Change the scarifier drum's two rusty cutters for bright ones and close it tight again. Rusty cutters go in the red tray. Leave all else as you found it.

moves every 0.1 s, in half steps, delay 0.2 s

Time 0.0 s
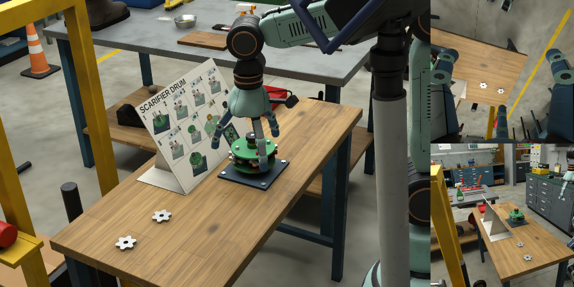C529 R506652512500600500430500429142t500418647i571541647m429541647e591577496

hold
B501499501
B504495503
B508491505
B512486507
B516482510
B520478513
B524474515
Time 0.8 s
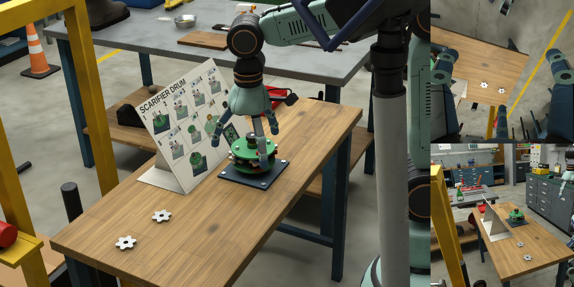C529 R506652516500600500431500428142t500418647i571541647m429541647e591577501

B526471516
B528469517
B531466519
B532465520
B532464521
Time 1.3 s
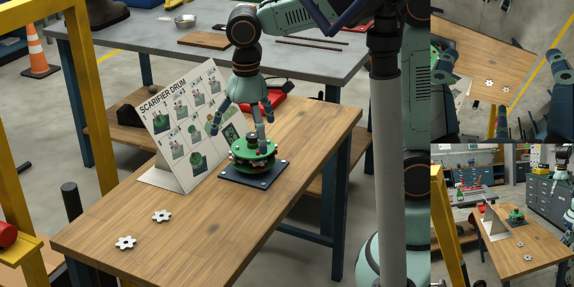C529 R506652530500600500435500424142t500418647i571541647m429541647e591577520

B534463521
B534463521
B533464521
B532464520
B530467519
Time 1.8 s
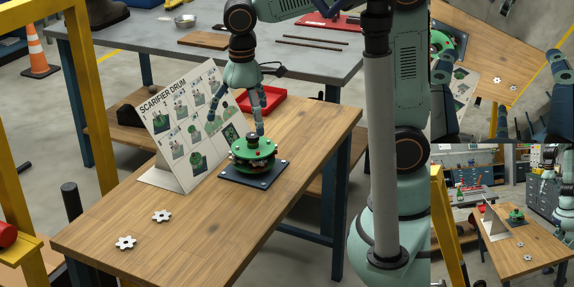C529 R503652552500600500441500419142t500418647i571541647m429541647e589577552

B527470517
B525472516
B522475514
B519479512
B515483510
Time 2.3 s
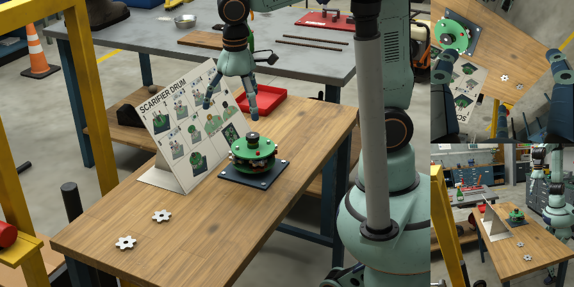C529 R501652568500600500447500415142t500418647i571541647m429541647e587577570

B512487508
B508491505
hold
hold
hold
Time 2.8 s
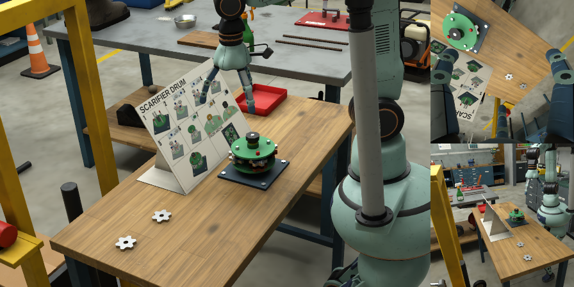C529 R499652577500600500450500414142t500418647i571541647m429541647e585577582

hold
hold
R504512514500522500500t500503500i497498500m503498500
R508526527500546500500t500512500i490494500m510494500
R512538541500568500500i490494500m510494500
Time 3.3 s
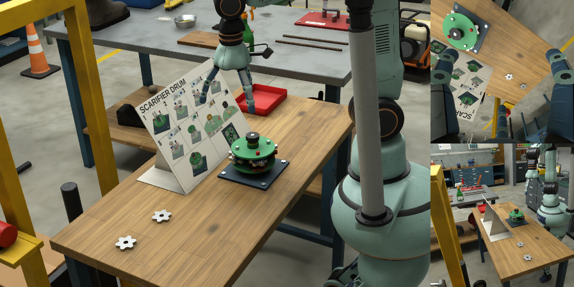C529 R499653577499600500448500415142t500418647i571541647m429541647e585577582

R516546550500586500500t500510500i491495500m509495500
R518552556500594500500t500507499i491495499m509495499
R518552556500596500500t500506500i491495500m509495500
R516552556502594500500t500505500i490495500m510495500
R516552556502594500500t500506500i490494500m510494500
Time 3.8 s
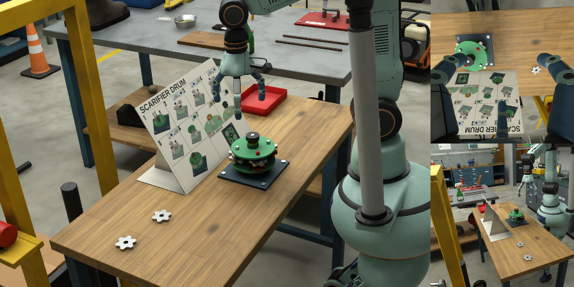C529 R502663588500600500407500464119t500432647i558533647m442533647e586577581

R518552556502596500500t500507500i490494500m510494500
R518552556500596500500t500508500i490494500m510494500
R518554556500596500500t500508500i490494500m510494500
R516552556502594500500t500508500i490494500m510494500
R516552556502594500500t500508500i490494500m510494500
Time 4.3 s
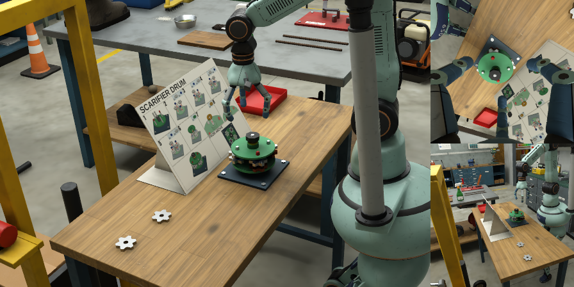C529 R507679605500600499419500558087t500443647i542524647m458524647e580578582

R516548554502590500500t500508500i495498500m505497500
R514538542502572500500t500512500i495498500m505497500
R510528529502552500500t500512500i497498500
R504514516502526500500t500501500
R501504504500508500500t500508498i487492496m513492496
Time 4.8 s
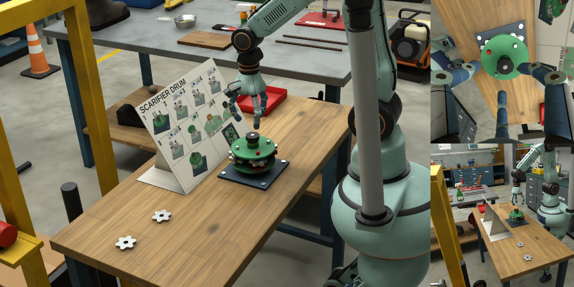C529 R511691618500600500484500599062t500457647i532519647m468518647e573579585

Rt500504500i499500500m501500500
Rt500511498i490494497m510494497
R500502500t500501501i506503502m494504502
R500512500
R498524500
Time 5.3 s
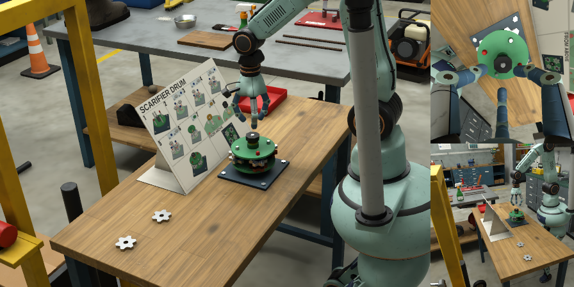C529 R511693620500600500491500600042t500468646i524514645m476514645e573579586

R498538500502498500500i503502500m497502500
R498546498
R500542498
R500534500
R500524500
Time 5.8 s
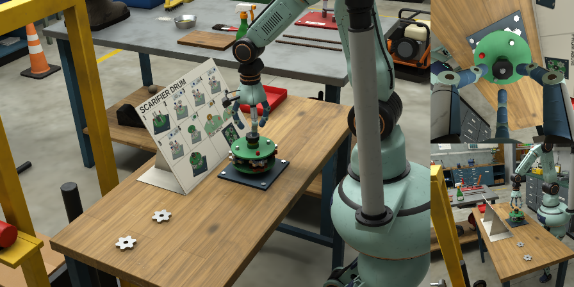C529 R511701619500600500490500600053t500465647i530517646m470517647e567581589

R500516500
R500508500
hold
hold
Rt500506500i495497500m505497500
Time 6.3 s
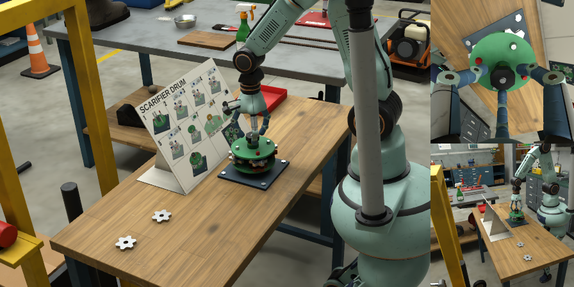C529 R511706619500600500490500600053t500465647i530517646m470517646e564582590

Rt500512500i490494500m510494500
Rt500512500i490494500m510494500
Rt500505498i494497498m505497498
Rt500513494i483490492m517490492
Rt500524487i470483481m530483481
Rt500529484i465480475m535480475
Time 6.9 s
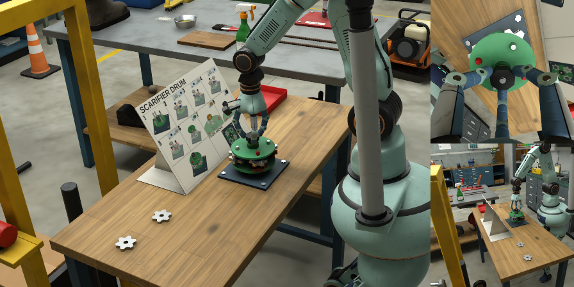C529 R511706619500600500490500600038t500474647i524513647m476514647e565582590

Rt500529484i465481475m535480475
R500498500500496500500
R500498500500476500500
R502498500500456500500m535479475
R502498500500448500500
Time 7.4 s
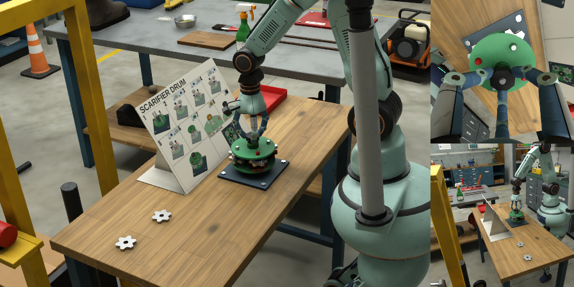C529 R511707619500600500483500599034t500475645i522512645m477513646e564582590

R500498500500440500500
R500498502500420500500
R500498502500398500500
R500498502500386500500
R500498502500384500500
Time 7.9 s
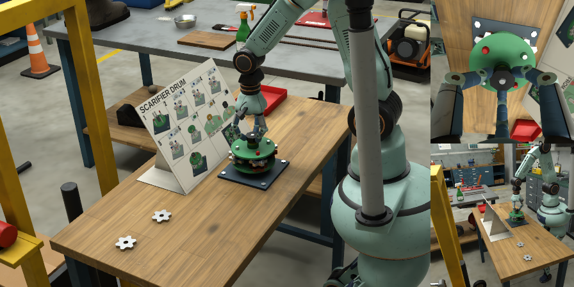C529 R511707619500600501432499573034t500475645i522512645m477513646e564582590

R498498502500384500500
R498498502500384500500
R498498502500386500500
R498498500500386500500
R498498500500386500500
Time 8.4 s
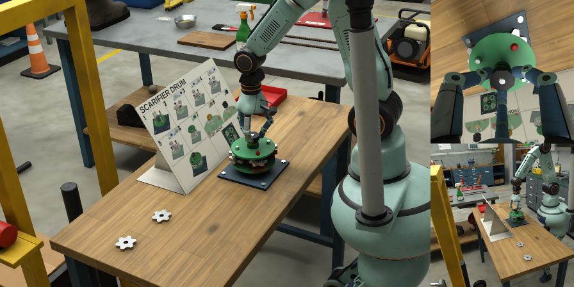C529 R511706619499600501403500474034t500475645i522512645m477513646e565582590

R498498500500384500500
R496498501500386500500
R496500501500384500500
R498500500500384500500
R498498498500384500500
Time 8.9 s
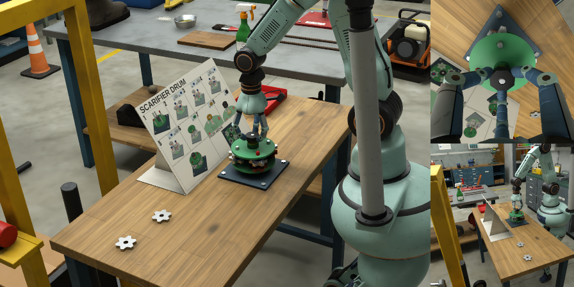C529 R511706620499600500477500403034t500475645i522512645m477513646e565582590

R498500498500386500500
R498500498500392500500
R498500498500432500500
hold
hold
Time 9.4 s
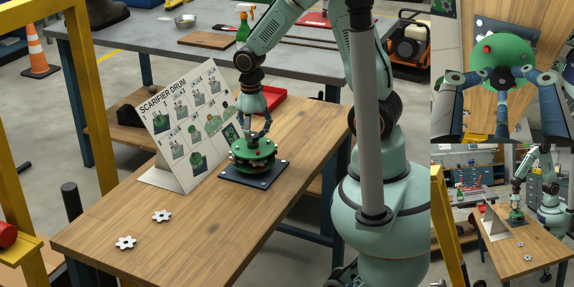C529 R511706620500600500572500431034t500475645i522512645m478513646e564582590

hold
Rt500515494i480490490m520488490
Rt500501500i499500500m501500500
Rt500498500i502501500m498501500
R500500498t500496500i503502500m497502500
Rt500494500i504503500m495502500
Rt500494500i505504500m495502500
hold
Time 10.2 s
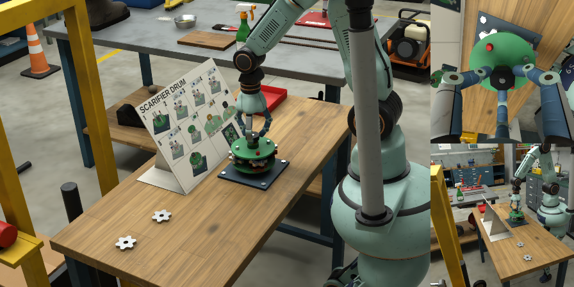C529 R511706620500600500573500432043t500471646i526514646m474515646e565582590

Ri502502500
R500500500500526500500
R500500500500574500500t500500501i500500501m500500501
R500500500500606500500
R500500500500616500500
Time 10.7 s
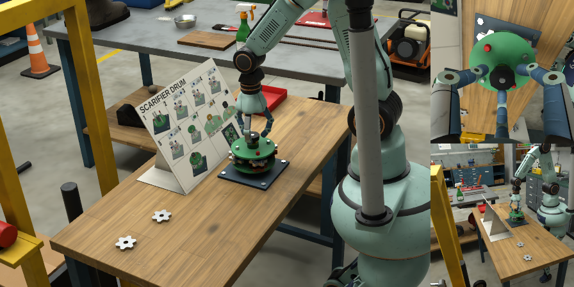C529 R511706620500600500554500416051t500466646i529517646m471517646e565582590

R500500500500618500500
R500500500500620500500
R500500500500620500500
R500500500500618500500
R500500500500618500500
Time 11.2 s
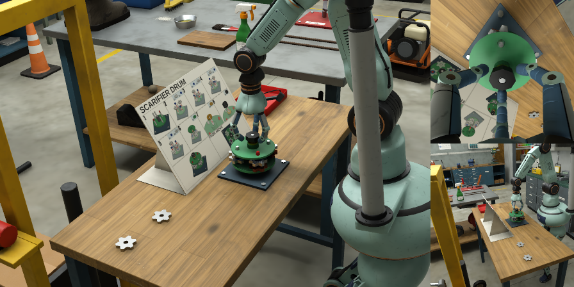C529 R511706620499600501449500414051t500467647i529517647m471516647e565582590

R500500500498620500500
R500500500498620500500
R500500500500618500500
R500500500500618500500
R500500500500618500500
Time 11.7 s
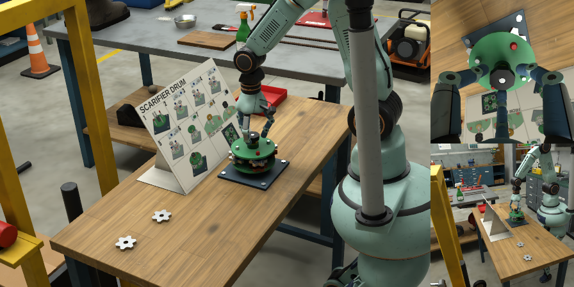C529 R511706620499600501400499509051t500467647i529517647m471516647e565582590

R500500500500618500500
R500500500498620500500
R500500500498618500500
R500500500500618500500
R500500500500618500500
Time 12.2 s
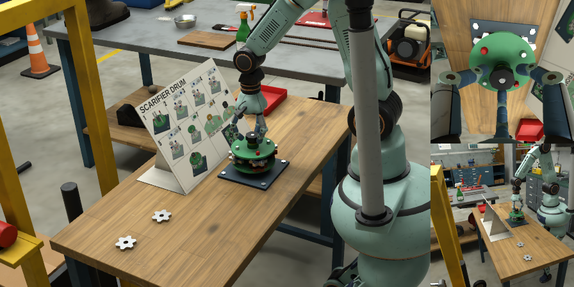C529 R511706620500600500464500593051t500467647i529517647m471516647e565582590

R500500500500620500500
R500500500500618500500
R500500500500618500500
R500500500500620500500
R500500500500620500500
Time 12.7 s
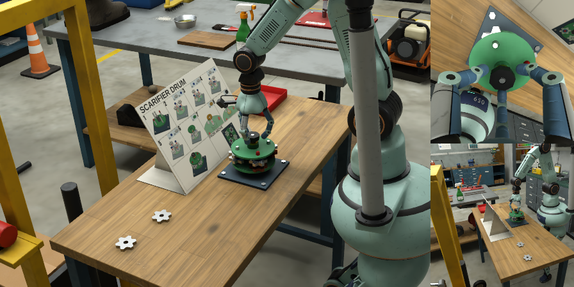C529 R511706620500600500567500574051t500467647i529517647m471516647e565582590

R500500500500620500500
R500500500500618500500
R500500500500590500500
R500500500500544500500
hold
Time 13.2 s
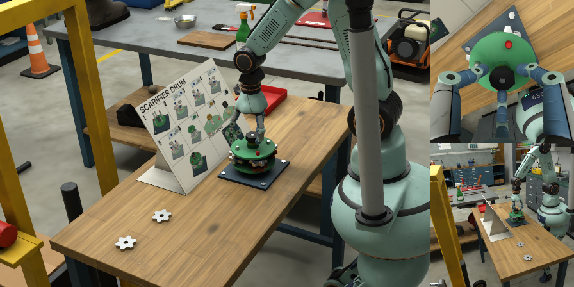C529 R511706620499600500598501480051t500467647i529517647m471516647e565582590

hold
Rt500506500i494497500m505497500
Ri490495500
Rt500506500i495497500m505497500
Rt500506500i495497500m505497500
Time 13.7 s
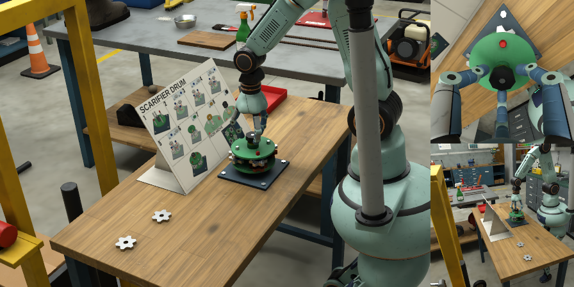C529 R511706620499600500597501474043t500471647i525515647m474515647e565582590

Rt500503499i496497498m504498498
Rt500507497i489494495m510495496
Rt500511495i484491492m516491493
Rt500512495
R498498500500492500500i485491493
R498498500500452500500t500511496
R500498500502406500500
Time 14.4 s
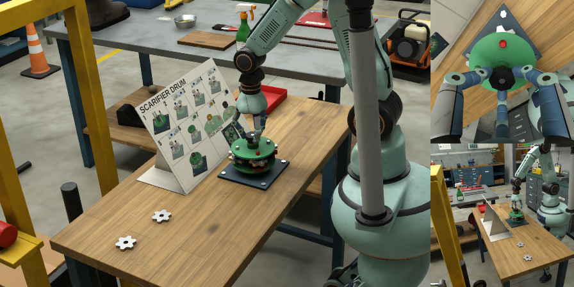C529 R511706620499600500597501477036t500474646i522514646m476513647e565582590

R500498500502386500500t500512495i484489492m517491492
R500498500500380500500t500514494i482488491m519490491
R500498500500380500500t500516493i480486489m521489489
R500498500500380500500m521489490
R500498500500380500500
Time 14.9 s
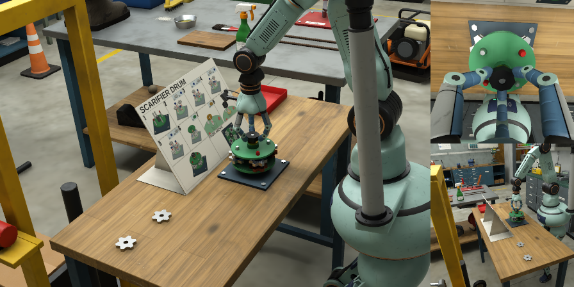C529 R511706620500600500572500569036t500474646i522514646m476513646e565582590

R500498500500380500500
R500498500500380500500
R500498500500380500500
R500498500500382500500
R500496500500380500500
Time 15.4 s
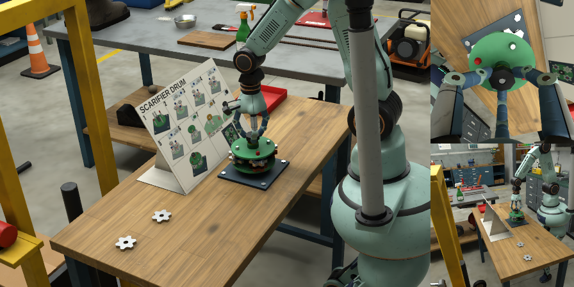C529 R511706620500600500469499595036t500474646i522513646m477513646e565582590

R500496500500380500500
R500498500500380500500
R500498500500382500500
R500496500500380498500
R500496500500382498500
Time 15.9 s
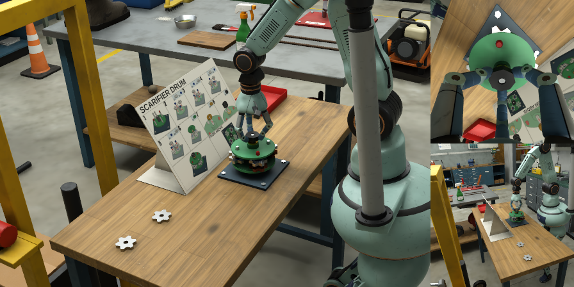C529 R511706620499600500401499514036t500474646i522513646m477513646e565582590

R500496500500380500500
R500496500500380500500
R500496500500380500500
R500496500500380500500
R500496500500382500500
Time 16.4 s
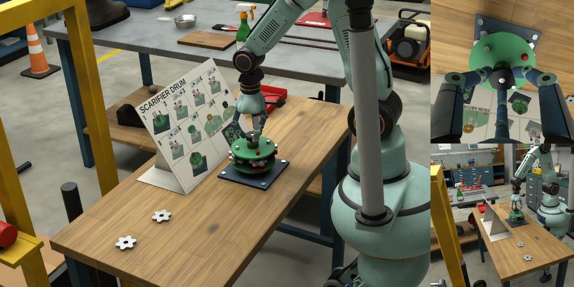C529 R511706620500600500444500417036t500474646i522513646m477513646e565582590

R500496500500380500500
R498496500500380500500
R498496500500380500500
R500496500500388500500
R500496500500430500500
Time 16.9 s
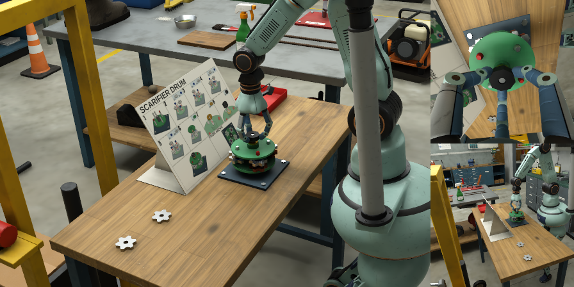C529 R511706620500600501539500408036t500474646i522513646m477513646e565582590

hold
R498496500500496500500
hold
hold
Rt500512495i485489493m515491493
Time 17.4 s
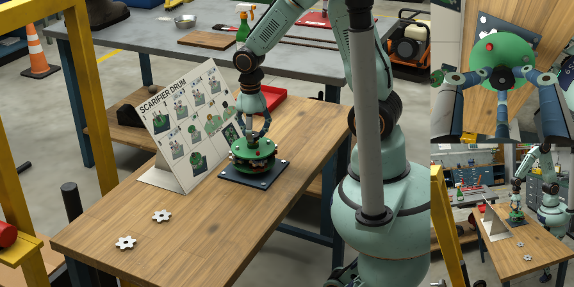C529 R511706620500600501574500433036t500474646i522513647m477514646e565582590

Rt500504499i495496498m505497498
Rt500499500i501500500m499500500
Rt500497500i502501500m497501500
R500498500t500495500i504502500m496502500
Rt500493500i505503500m495503500
Rt500495500i505502499m496502500
Ri503501499m498501500
R500500500500508500500i501500500
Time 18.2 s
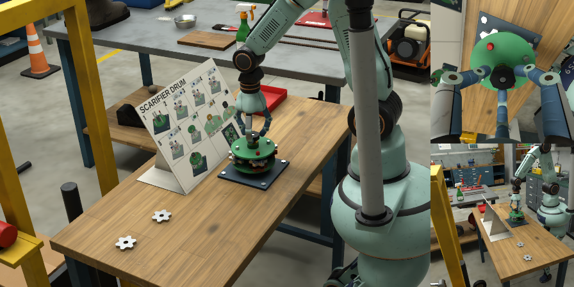C529 R511706620500600501574501433046t500469646i527516647m473516647e565582590

R500500500500550500500
R500500500500594500500
R500500500500616500500
R500500500500620500500
R500500500500620500500
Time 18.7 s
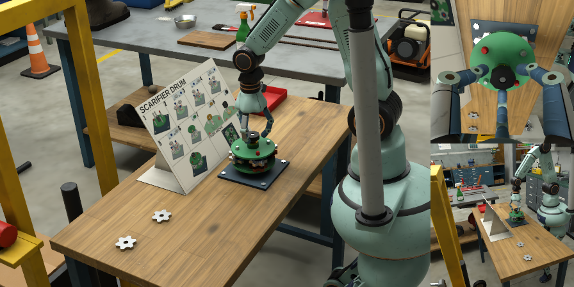C529 R511706620500600501535501407051t500467646i529517647m471517647e565582590

R500500500500620500500
R500500500500620500500
R500500500500618500500
R500500500500618500500
R500500500500620500500
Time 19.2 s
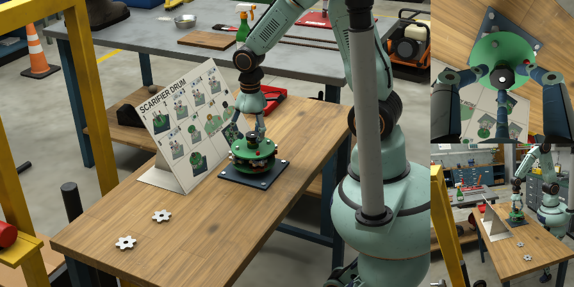C529 R511706620500600500432500427051t500467646i529517647m471517647e565582590

R500500500500620500500
R500500500500618500500
R500500500500618500500
R500500500500618500500
R500500500500620500500
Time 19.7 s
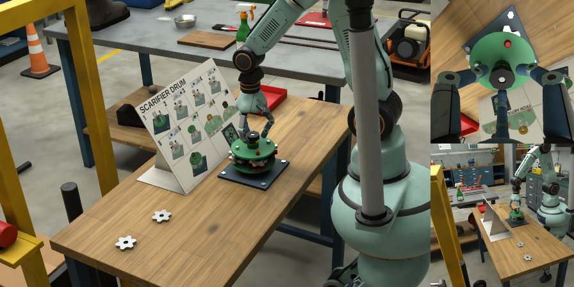C529 R511706620500600500404500529051t500467646i529517647m471517647e565582590

R500500500500618500500
R500500500500618500500
R500500500502618500500
R500500500502618500500
R500500500500618500500
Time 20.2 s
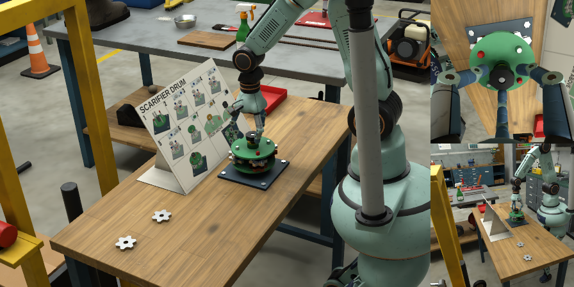C529 R511706620500600500485500599051t500467646i529517647m471517647e565582590

R500500500500620500500
R500500500500620500500
R500500500502620500500
R502500500502620500500
R500500500502618500500
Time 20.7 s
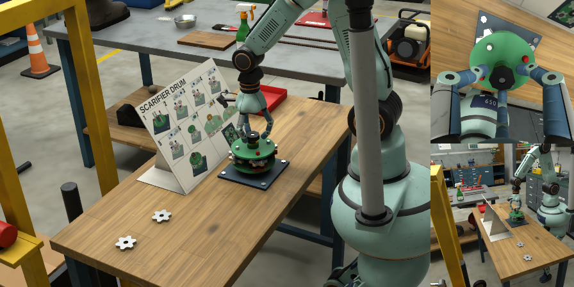C529 R511706620500600500582500557051t500467646i529517647m471517647e565582590

R500500500500610500500
R500500500500570500500
R500500500500524500500
hold
hold
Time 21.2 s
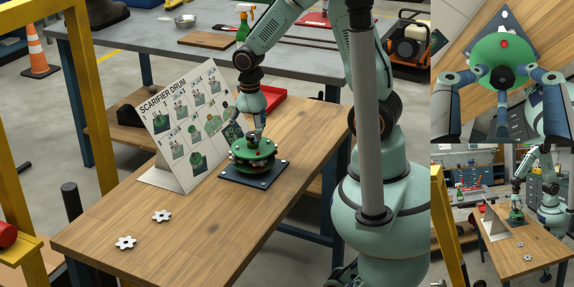C529 R511706620500600500597500476051t500467646i529517647m471517647e565582590

Rt500505500i494497500m505497500
Rt500501500i497499499m502499499
Rt500506498i491495497m509495497
Rt500504500i495497500m504497500
Ri497498501m503498501
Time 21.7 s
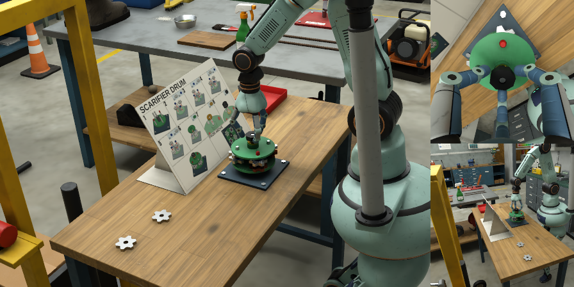C529 R511706620500600500597500475043t500469646i525515646m474515646e565582590

Rt500498501i501500501m499500501
Rt500504498i492495496m508496496
Rt500511495i484491492m516491492
R500500500500492500500t500515494i481489490m519489490
R500500500500450500500m518490492
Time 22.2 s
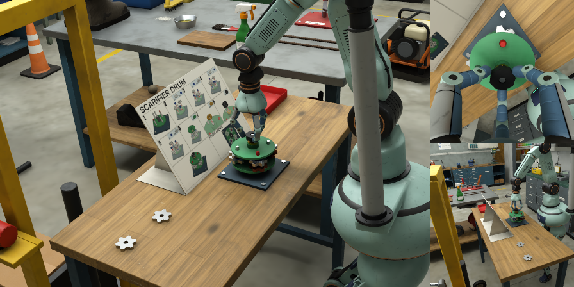C529 R511706620500600500597500475037t500472645i523513646m477513645e565582590

R500498500500406500500t500513495
R500498500500386500500
R500498500500380500500m519492492
R500498500500382500500
R500498500498382500500
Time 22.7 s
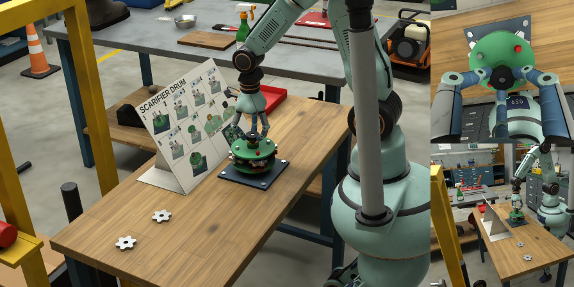C529 R511706620501600501590499543036t500473645i522513645m477512645e565582590

R500498500498382500500
R500498500500382500500
R500498500500380500500
R500498500498380500500
R500500500498380500500
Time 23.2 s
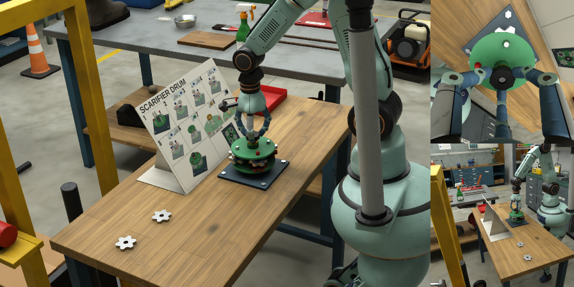C529 R511706620500600501491499600036t500473645i522513645m477512645e565582590

R500500500500380500500i483489491m519493491
R500498500500382500500
R500498500500382500500
R500498500500380500500
R500498500500380498500
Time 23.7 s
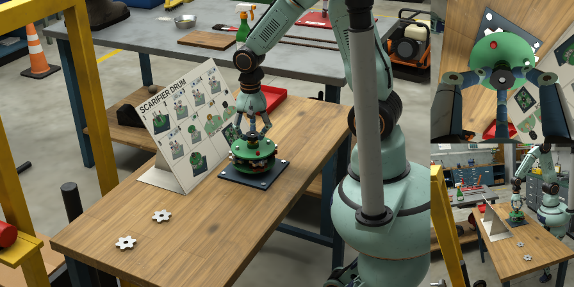C529 R511706620500600501407500536036t500473645i522513645m477512645e565582590

R498500500500382498500
R500500500498382500500
R500498500498380500500
R500498500500380500500
R500498500500382500500m518494492
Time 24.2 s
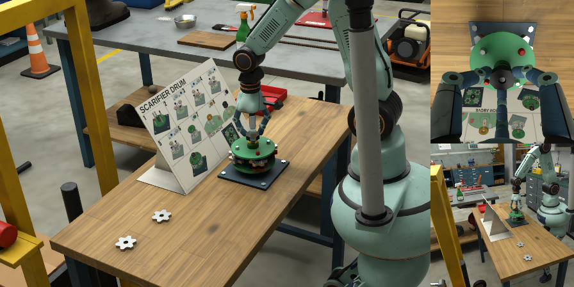C529 R511705620500600500427500431036t500473645i522513645m478512645e565582590

R500498500500380500500
R500500500500382500500
R500500500500382500500
R500498500500382500500
R500498500500390500500
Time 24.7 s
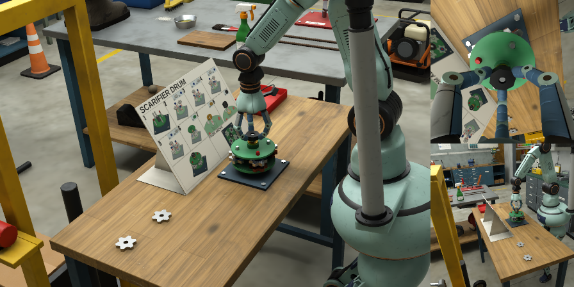C529 R511705620500600500529500404036t500473645i523513645m478513645e565582590

R500500500500430500500
R500500500500474500500
hold
hold
Rt500510497i486492494m514495495
